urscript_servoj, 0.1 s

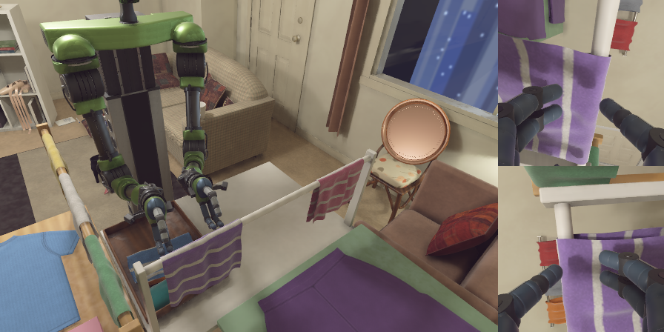R joints -4 16 102 -115 -14 -74, 766 -240 349, 97 -21 -14, -14 0 -99, 37, tips 0 -28 146, 12 26 147, -12 26 147. L joints -30 25 87 -122 -21 -66, 766 -81 349, 98 -17 -14, 14 0 99, 37, tips 0 28 146, 12 -27 147, -12 -26 147. Torso joints 551. Base. Camera 1305 -412 1004, -63 51 -59, 60 80 5
servoj([-0.0649, 0.2706, 1.7748, -2.0123, -0.2438, -1.2907]) # right
rq_move(180) # right
set_thumb([0.000, -0.028, 0.146]) # right
set_index([0.012, 0.026, 0.147]) # right
set_middle([-0.012, 0.026, 0.147]) # right
servoj([-0.5241, 0.4426, 1.5183, -2.1369, -0.3680, -1.1502]) # left
rq_move(179) # left
set_thumb([0.000, 0.028, 0.146]) # left
set_index([0.012, -0.027, 0.147]) # left
set_middle([-0.012, -0.026, 0.147]) # left
set_torso([0.551])
set_base([0.000, 0.000, 0.0000])

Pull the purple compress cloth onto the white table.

servoj([-0.0646, 0.2731, 1.7720, -2.0161, -0.2458, -1.2867]) # right
set_thumb([0.000, -0.027, 0.145]) # right
servoj([-0.5237, 0.4451, 1.5148, -2.1385, -0.3683, -1.1478]) # left
rq_move(180) # left
set_thumb([0.000, 0.027, 0.145]) # left
set_base([0.000, 0.000, 0.0001])
